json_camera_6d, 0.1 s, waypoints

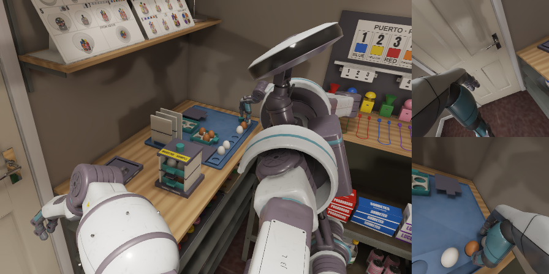R 239 -124 1888, -6 86 51, -33 -50 80, 32, tips 21 22 153, 21 94 154, 9 54 92. L -338 253 769, -6 86 51, 96 20 -22, 119, tips 22 14 152, 30 -130 154, 6 -130 154. Base. Camera 931, 5 -86 -51
{"right": {"position": [0.239, -0.124, 1.888], "rotation": [-0.942, 0.125, -0.311, -0.330, -0.499, 0.801], "gripper": 0.032, "thumb": [0.021, 0.022, 0.153], "index": [0.021, 0.094, 0.154], "middle": [0.009, 0.054, 0.092]}, "left": {"position": [-0.338, 0.253, 0.769], "rotation": [0.289, -0.472, 0.833, 0.955, 0.201, -0.217], "gripper": 0.119, "thumb": [0.022, 0.014, 0.152], "index": [0.030, -0.130, 0.154], "middle": [0.006, -0.130, 0.154]}, "base": [0.000, 0.000, 0.000]}

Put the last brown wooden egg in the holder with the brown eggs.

{"right": {"position": [0.239, -0.107, 1.898], "rotation": [-0.941, 0.123, -0.316, -0.334, -0.502, 0.798], "gripper": 0.032, "thumb": [0.021, 0.022, 0.153], "index": [0.021, 0.094, 0.154], "middle": [0.008, 0.054, 0.092]}, "left": {"position": [-0.338, 0.253, 0.770], "rotation": [0.294, -0.473, 0.831, 0.954, 0.194, -0.228], "gripper": 0.119, "thumb": [0.022, 0.014, 0.152], "index": [0.030, -0.130, 0.154], "middle": [0.006, -0.130, 0.154]}, "base": [0.000, 0.000, 0.000]}
